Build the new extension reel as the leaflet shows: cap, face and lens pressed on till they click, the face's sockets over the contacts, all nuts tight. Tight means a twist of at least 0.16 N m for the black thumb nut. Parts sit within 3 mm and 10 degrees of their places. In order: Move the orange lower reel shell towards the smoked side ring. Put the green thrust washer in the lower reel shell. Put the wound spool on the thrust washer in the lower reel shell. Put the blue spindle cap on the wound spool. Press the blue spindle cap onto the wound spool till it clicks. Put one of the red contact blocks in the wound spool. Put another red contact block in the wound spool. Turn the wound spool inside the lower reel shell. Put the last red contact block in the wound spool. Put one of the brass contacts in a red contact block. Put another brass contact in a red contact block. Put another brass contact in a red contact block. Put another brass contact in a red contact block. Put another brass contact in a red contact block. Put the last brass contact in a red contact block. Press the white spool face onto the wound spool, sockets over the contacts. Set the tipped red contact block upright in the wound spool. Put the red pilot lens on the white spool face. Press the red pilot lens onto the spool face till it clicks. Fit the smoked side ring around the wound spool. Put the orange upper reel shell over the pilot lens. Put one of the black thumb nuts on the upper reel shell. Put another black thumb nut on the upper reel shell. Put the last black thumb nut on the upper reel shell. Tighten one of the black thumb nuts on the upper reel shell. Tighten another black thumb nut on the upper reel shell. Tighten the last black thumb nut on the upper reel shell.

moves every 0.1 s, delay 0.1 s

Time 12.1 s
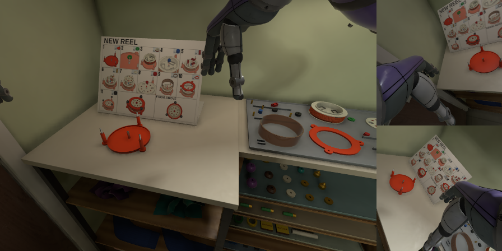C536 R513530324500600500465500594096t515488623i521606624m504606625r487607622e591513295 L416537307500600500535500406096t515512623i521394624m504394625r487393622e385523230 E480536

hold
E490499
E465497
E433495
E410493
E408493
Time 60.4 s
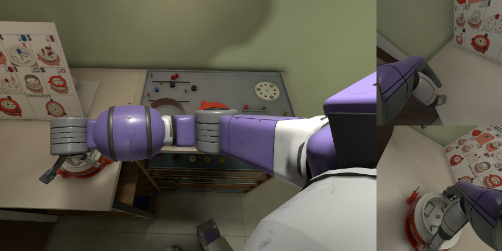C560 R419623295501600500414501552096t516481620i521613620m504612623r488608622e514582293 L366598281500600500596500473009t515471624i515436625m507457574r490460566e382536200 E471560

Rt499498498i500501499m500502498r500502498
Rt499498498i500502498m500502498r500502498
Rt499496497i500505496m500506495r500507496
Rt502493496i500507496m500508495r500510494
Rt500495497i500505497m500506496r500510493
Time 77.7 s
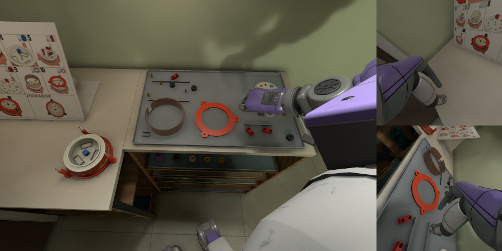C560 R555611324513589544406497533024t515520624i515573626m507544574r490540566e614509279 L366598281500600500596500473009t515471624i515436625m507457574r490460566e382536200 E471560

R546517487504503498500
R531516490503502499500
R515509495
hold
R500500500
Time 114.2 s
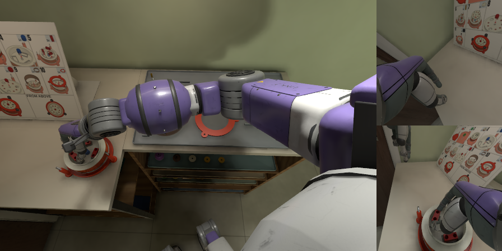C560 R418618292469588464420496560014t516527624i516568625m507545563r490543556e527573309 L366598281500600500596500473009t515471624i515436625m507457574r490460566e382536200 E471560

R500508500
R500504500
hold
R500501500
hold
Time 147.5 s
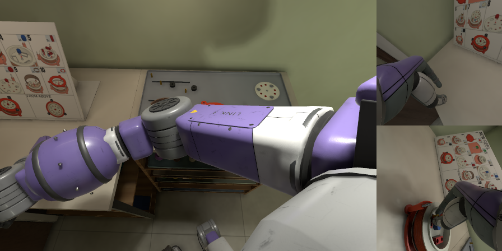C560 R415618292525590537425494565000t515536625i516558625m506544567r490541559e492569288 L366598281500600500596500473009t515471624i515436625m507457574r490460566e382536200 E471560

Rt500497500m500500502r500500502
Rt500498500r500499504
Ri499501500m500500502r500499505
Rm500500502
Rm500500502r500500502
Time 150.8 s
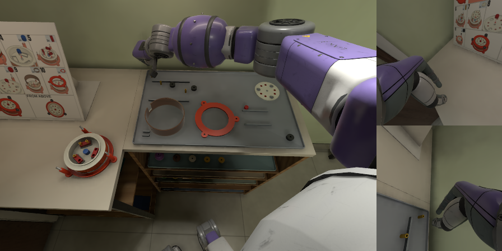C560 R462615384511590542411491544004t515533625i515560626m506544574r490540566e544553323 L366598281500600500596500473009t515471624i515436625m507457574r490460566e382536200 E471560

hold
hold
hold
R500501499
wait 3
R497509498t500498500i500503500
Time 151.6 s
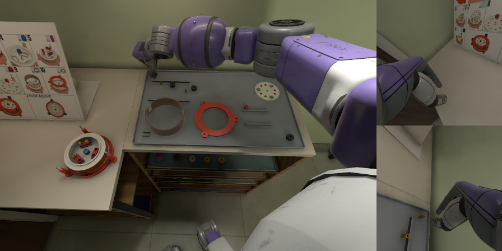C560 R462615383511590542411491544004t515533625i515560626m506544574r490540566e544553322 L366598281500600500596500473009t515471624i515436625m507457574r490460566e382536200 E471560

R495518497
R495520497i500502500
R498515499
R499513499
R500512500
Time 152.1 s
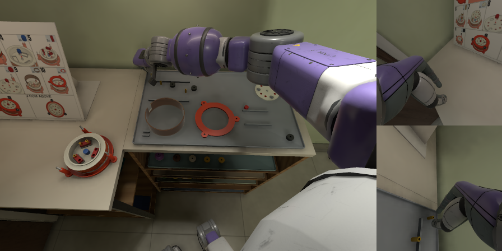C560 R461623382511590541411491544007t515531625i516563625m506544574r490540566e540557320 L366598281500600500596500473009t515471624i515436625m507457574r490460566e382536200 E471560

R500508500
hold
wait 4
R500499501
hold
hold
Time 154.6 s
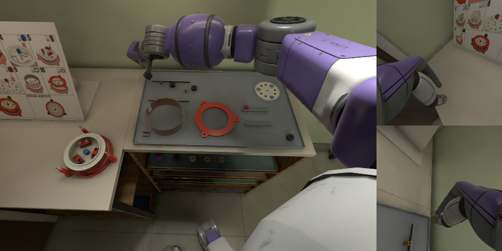C560 R457610374509590542409490540000t515539625i516556626m506544567r490541560e545552323 L366598281500600500596500473009t515471624i515436625m507457574r490460566e382536200 E471560

R476492444500490499500
R475493443500491500500
R475493443499491500500e490503498
R475494444499491500500e486502499
R474493442500490500500e482503498
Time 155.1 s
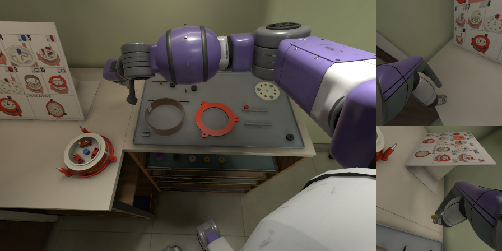C560 R444606345502590544403490524000t515539625i516556626m506544567r490541559e541554322 L366598281500600500596500473009t515471624i515436625m507457574r490460566e382536200 E471560

R475497442500490499500e479508496
R475498444500491500500e476508494
R475502444499491500500
R475501444499491500500
R475502442499490500500
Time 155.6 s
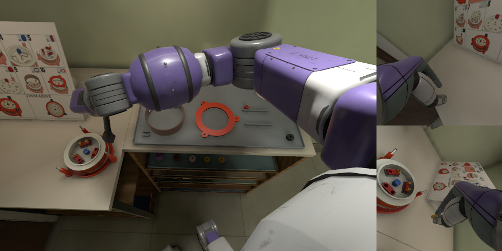C560 R431605316495590543401491508000t515539625i516556626m506544567r490541559e529559318 L366598281500600500596500473009t515471624i515436625m507457574r490460566e382536200 E471560

R474502442500490500500e467508486
R476504446500491500500e467507485
R479506453500492500500
R485507466500494500500
R492504483
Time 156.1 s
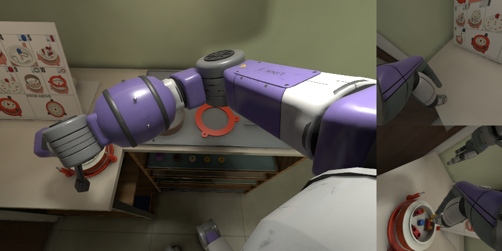C560 R420607290489590542401491493000t515539625i516556626m506544567r490541559e514563311 L366598281500600500596500473009t515471624i515436625m507457574r490460566e382536200 E471560

R498501497
hold
hold
R500507500500500498500
R500515501501500497500
R500521500
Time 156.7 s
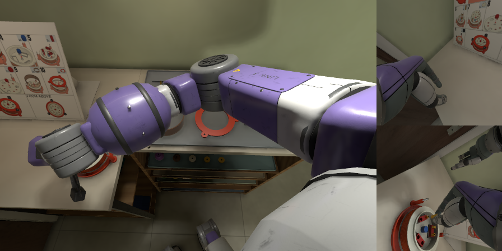C560 R419609290490590542401492493000t515539625i516556626m506544567r490541559e513564310 L366598281500600500596500473009t515471624i515436625m507457574r490460566e382536200 E471560

R500520500
R500514499
R500507500
R500503500
R500503500
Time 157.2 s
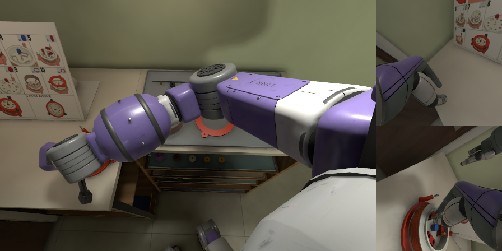C560 R419617290491590543400493493000t515539625i516556626m506544567r490541559e513567308 L366598281500600500596500473009t515471624i515436625m507457574r490460566e382536200 E471560

hold
R500501500
hold
hold
R500501500t501504499i501496499
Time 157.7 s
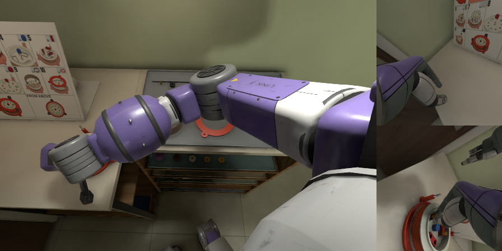C560 R419617290491590543401493493000t515539625i516556626m506544567r490541559e513568308 L366598281500600500596500473009t515471624i515436625m507457574r490460566e382536200 E471560

Rt500501500i500499500
R500501500t500499500i500501500
Rt500498500i500501500
Rt500498500i500502500
Rt500497500i499503500
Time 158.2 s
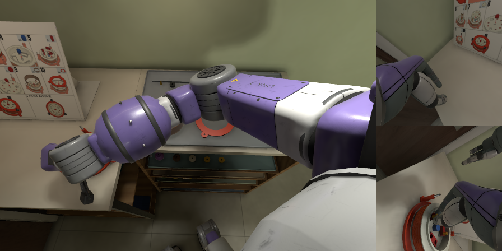C560 R419618290491590543401493493000t515537625i516557626m506544567r490541559e513568307 L366598281500600500596500473009t515471624i515436625m507457574r490460566e382536200 E471560

Rt500495499i499505499m500500502r500499502
Rt500497499i499503499m500501503r500499504
Ri500502499m500501504r500499505
Rm500500502r500500504
Rm500500502
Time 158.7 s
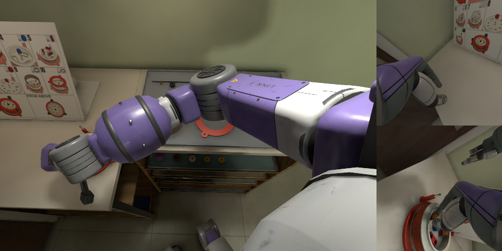C560 R419618290491590543400493493005t515533624i515561625m507545570r490540564e513568307 L366598281500600500596500473009t515471624i515436625m507457574r490460566e382536200 E471560

Rm500500502
R500494500i500499500r500500501
R500485500m500500502e497490506
R503476509
R509472524m500499501
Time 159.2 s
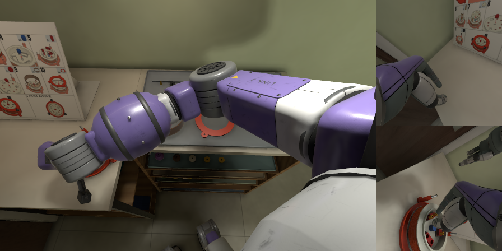C560 R420612291491590543401493492005t515533624i516560625m507544573r490540566e513564310 L366598281500600500596500473009t515471624i515436625m507457574r490460566e382536200 E471560

R515477540500501500500
R519486551500502500500
R521493557
R521495558e533482517
R521495559500501500500e531481515
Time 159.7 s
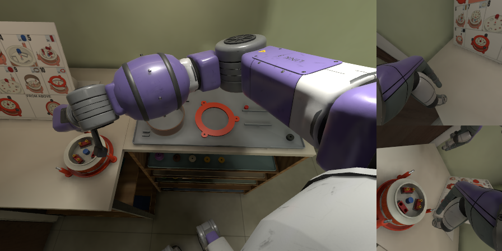C560 R429605316491590543400493494004t515533624i516560625m507544574r490540566e528556320 L366598281500600500596500473009t515471624i515436625m507457574r490460566e382536200 E471560

R522495558500502500500e529482512
R522496558499502501500e526484509
R521495557
R522495558500502500500
R523496556500502500500
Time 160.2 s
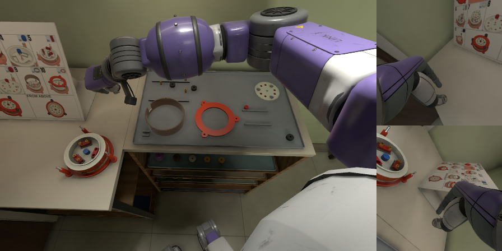C560 R440603345492590543400493497004t515533624i516560625m507544574r490540566e541547324 L366598281500600500596500473009t515471624i515436625m507457574r490460566e382536200 E471560

R529501552
R538508546500499501500
R544515537500498501500e529492500
R549518533500498501500
R547521528500498501500
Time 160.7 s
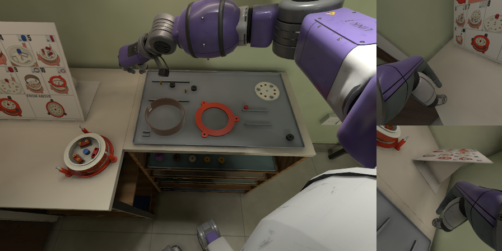C560 R459607368490590542400491496004t515533624i516560625m507544574r490540566e553543325 L366598281500600500596500473009t515471624i515436625m507457574r490460566e382536200 E471560

R542524524500498501500
R528519516
R514510508500499500500
R502502501
hold
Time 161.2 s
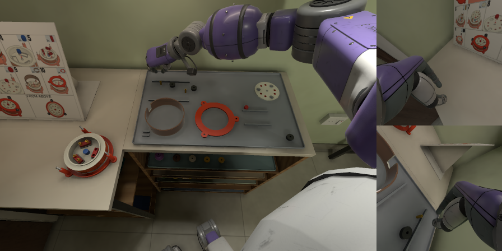C560 R471614375489590542401490493004t515533624i516560625m507544574r490540566e560544324 L366598281500600500596500473009t515471624i515436625m507457574r490460566e382536200 E471560

hold
R500502499t500499500i499502500
R500510495t500498500i499503500
R499518491
R499520492
R500517496
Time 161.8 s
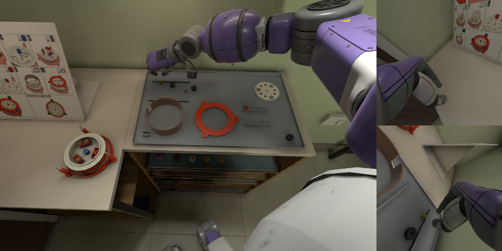C560 R471619373489590542401491493007t515531624i515563625m507544574r490540566e559547323 L366598281500600500596500473009t515471624i515436625m507457574r490460566e382536200 E471560

R500515499
R500513500
R500508500
hold
hold
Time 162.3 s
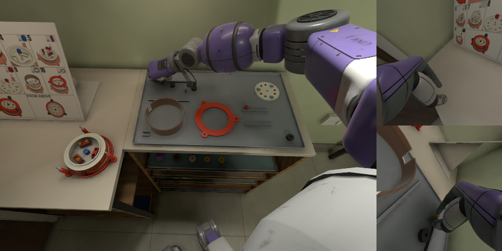C560 R471625372489590542401491493007t515531624i515563625m507544574r490540566e557550322 L366598281500600500596500473009t515471624i515436625m507457574r490460566e382536200 E471560

hold
Rt500505500i500496500
hold
Rt500505500i500496500
Rt500504500i500496500
Rt500504500i500496500
Rt500504500i500495500
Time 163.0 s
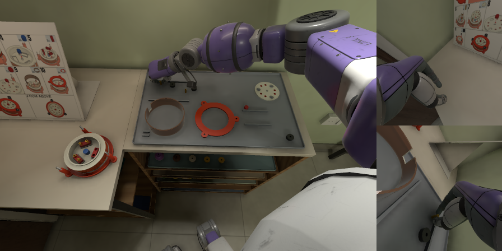C560 R471625372489590542401491493000t515537624i516558625m507544574r490540566e557550322 L366598281500600500596500473009t515471624i515436625m507457574r490460566e382536200 E471560

Rt500502499i500498499
Rt501505498i501495498m500500498r500500498
R500497500m500500497r500500497
R500490500t501507498i501494498m500500497r500500497
R498477497m500500497r500500497e506484504
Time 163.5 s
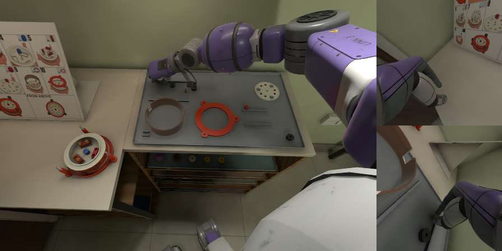C560 R471624372489590542401491493000t515538624i516556625m507544572r490540564e558549322 L366598281500600500596500473009t515471624i515436625m507457574r490460566e382536200 E471560

R496461492m500500497r500500497
R491459482499494500500m500500497
R484473468499483500500m500500497r500501498
R478488456499475499500
R473491448500472500500
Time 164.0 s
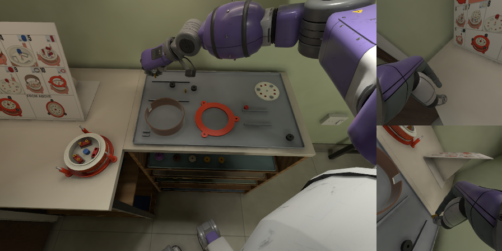C560 R466609362483590540403491479000t515538624i516556625m507544567r490541560e561542324 L366598281500600500596500473009t515471624i515436625m507457574r490460566e382536200 E471560

R471491445500472500500
R471491445499473500500e484505502
R471492445499474500500e479504503
R470495445499477500500e475504503
R469498444499480500500e471506502
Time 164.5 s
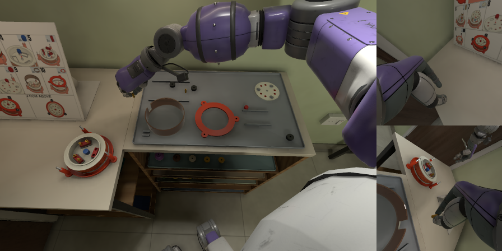C560 R451605334467590527423491437000t515538624i516556625m507544566r490541559e552544325 L366598281500600500596500473009t515471624i515436625m507457574r490460566e382536200 E471560

R469500445499482500500e469506500
R469502446500483500500e466507499
R469503445500483500500e462507497
R471505449500485500500e463508495
R473506454500486501500e465509493
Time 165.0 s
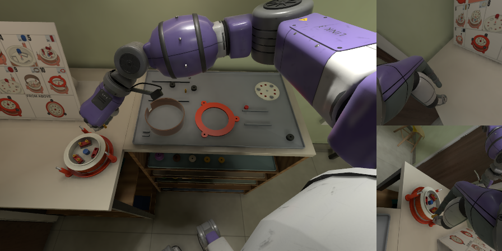C560 R435605305460590516447491416000t515538624i516556625m507544566r490541559e534547324 L366598281500600500596500473009t515471624i515436625m507457574r490460566e382536200 E471560

R482508467499490500500e475508493
R491504482499495500500
hold
hold
hold
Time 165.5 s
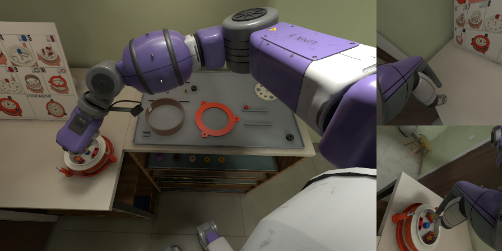C560 R429608294459590511457491410000t515538624i516556625m507544566r490541559e527549322 L366598281500600500596500473009t515471624i515436625m507457574r490460566e382536200 E471560

R500508500502500501500
R500516500504500502500
R500522499504500501500
R500520500
R501515500
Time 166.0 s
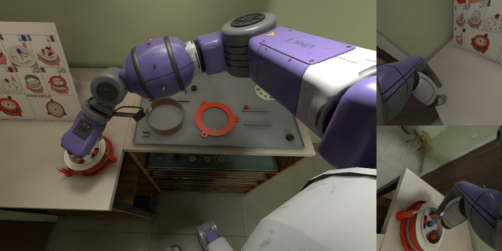C560 R428614294457589514457493410000t515538624i516556625m507544566r490541559e527553321 L366598281500600500596500473009t515471624i515436625m507457574r490460566e382536200 E471560

R500507501
R500503500
R500503500
hold
hold
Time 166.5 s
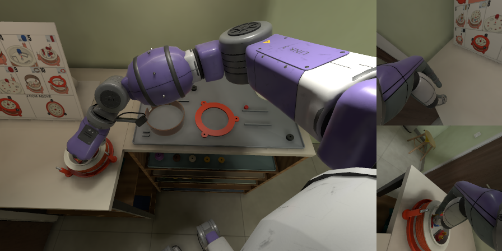C560 R429617294457589514457494410000t515539624i516556625m507544566r490541559e527554320 L366598281500600500596500473009t515471624i515436625m507457574r490460566e382536200 E471560

hold
R500498500
R500496500
R500495500
R500495500
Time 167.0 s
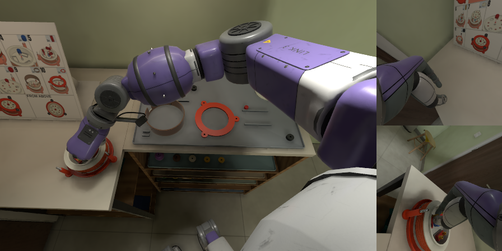C560 R429617294457589514457494410000t515538624i516556625m507544566r490541559e527553320 L366598281500600500596500473009t515471624i515436625m507457574r490460566e382536200 E471560

hold
hold
R500500500
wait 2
R500502500500500501500
R500503499501500501500
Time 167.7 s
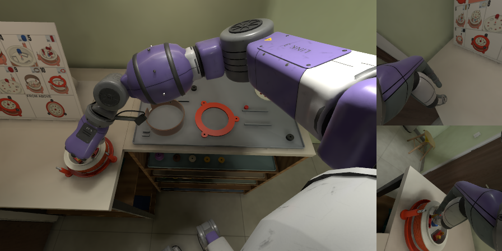C560 R429616294457589514457494410000t515538624i516556625m507544566r490541559e527553321 L366598281500600500596500473009t515471624i515436625m507457574r490460566e382536200 E471560

R500503500
R499502500
R499503500
R500504500
hold
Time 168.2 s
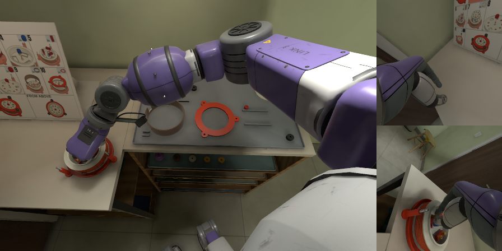C560 R428617294456589515457494410000t515538624i516556625m507544566r490541559e527554320 L366598281500600500596500473009t515471624i515436625m507457574r490460566e382536200 E471560

R500501500
hold
hold
hold
R500501500
hold
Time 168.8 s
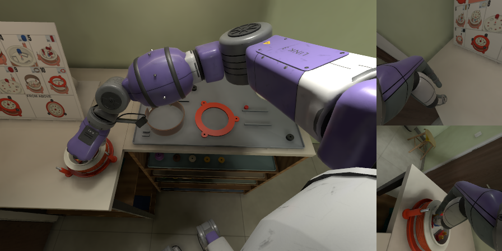C560 R428618294456589515457494410000t515538624i516556625m507544566r490541559e527554320 L366598281500600500596500473009t515471624i515436625m507457574r490460566e382536200 E471560

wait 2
Rt500503499i500497499
Rt501500500i500499500
Rt500499500i500501500
Rt500498500i500502500
Rt500498500i500502500
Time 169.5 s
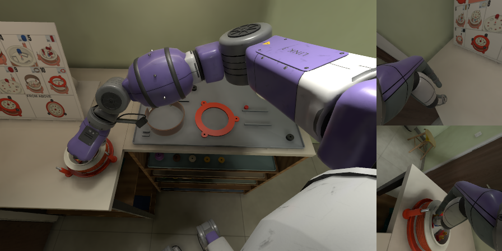C560 R428618294456589515457494410000t515537624i516557625m507544566r490541559e527555320 L366598281500600500596500473009t515471624i515436625m507457574r490460566e382536200 E471560

Rt500498500i500502500
Rt500498500m500500502r500500502
Rt500498500m500501503r500499504
Ri499501500m500501504r500499505
Rm499501503
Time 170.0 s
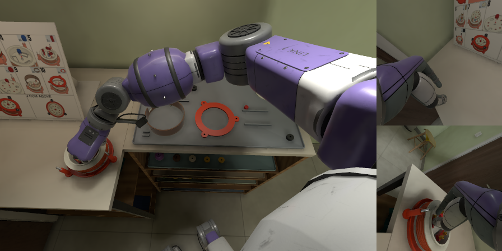C560 R428618294456589515457494410003t515534624i516560625m507544569r490541562e527555320 L366598281500600500596500473009t515471624i515436625m507457574r490460566e382536200 E471560

Rr500500502
Rm500500502
Rr500500501
R500495500
R500486500m500499501e501489505
R504477504500503500500e507482509
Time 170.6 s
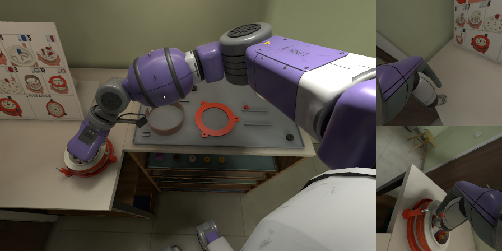C560 R428617294456589515457494410004t515534624i516560625m507545572r490540566e527553321 L366598281500600500596500473009t515471624i515436625m507457574r490460566e382536200 E471560

R512473512500508500500m500499501e517478511
R523479523499515500500m500500501e530479511
R533488533499521500500
R539497538499525500500
R540499539499527500500
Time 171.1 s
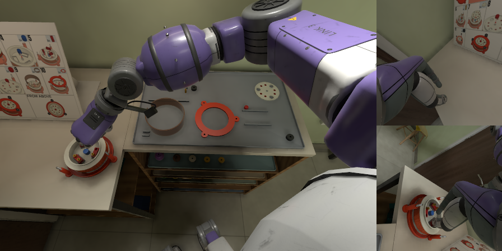C560 R439607305461589524437494423004t515534624i516560625m507544574r490540566e543544326 L366598281500600500596500473009t515471624i515436625m507457574r490460566e382536200 E471560

R540499540499528500500
R539498540499527500500
R540500541499527500500
R540501542499528500500
R538504541499527500500
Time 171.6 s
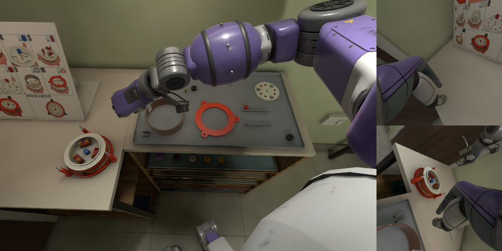C560 R460607326476589538408492461004t515534624i516560625m507544574r490540566e567547321 L366598281500600500596500473009t515471624i515436625m507457574r490460566e382536200 E471560

R539506541499527500500
R540507542500527501500
R540507542500528501500
R540508542500528500500
R539508542500527500500e513501493
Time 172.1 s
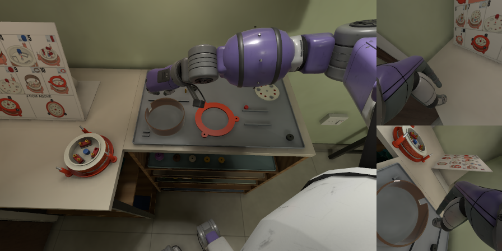C560 R481610347495590543401491508004t515534624i516560625m507544574r490540566e579550314 L366598281500600500596500473009t515471624i515436625m507457574r490460566e382536200 E471560

R536509540500525500500
R530512533500522501500
R521511522500515500500
R511507510500507500500
R502501503
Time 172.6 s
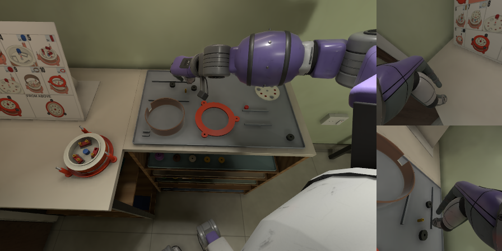C560 R497614364510590542410490543004t515534624i516560625m507544574r490540566e582551312 L366598281500600500596500473009t515471624i515436625m507457574r490460566e382536200 E471560

hold
hold
hold
R498509495t500497500i500503500
R497518492
R497521493500500499500
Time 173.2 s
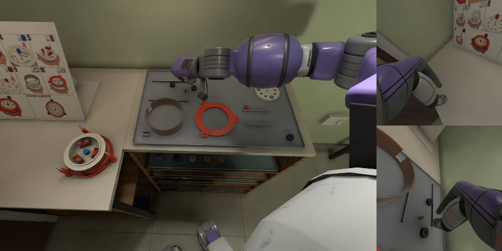C560 R496618362510590542411490544007t515531624i516562625m507544574r490540566e582553311 L366598281500600500596500473009t515471624i515436625m507457574r490460566e382536200 E471560

R499515497
R500514499
R500512500
R500508500
hold
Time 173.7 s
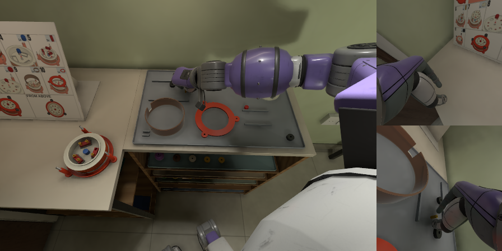C560 R496625362511590542411491544008t515531624i516563625m507544574r490540566e580557311 L366598281500600500596500473009t515471624i515436625m507457574r490460566e382536200 E471560

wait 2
Rt500506500i500495500
hold
Rt500505500i500495500
Rt500505500i500495500
Rt500504500i501495500
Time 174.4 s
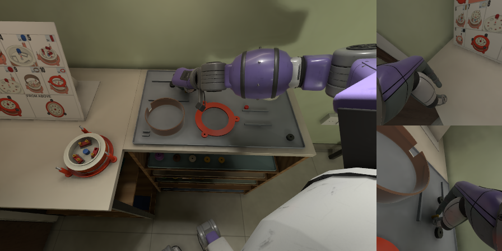C560 R496625362511590542410491544000t515536624i516558626m507544574r490540566e580557310 L366598281500600500596500473009t515471624i515436625m507457574r490460566e382536200 E471560

Rt500501500
Rt501504498i501495498m500499499r500500499
Rt501506497i501494497m500500497r500500497
R500497500t501508498i501493498m500500497
R500490500m500500497r500500497
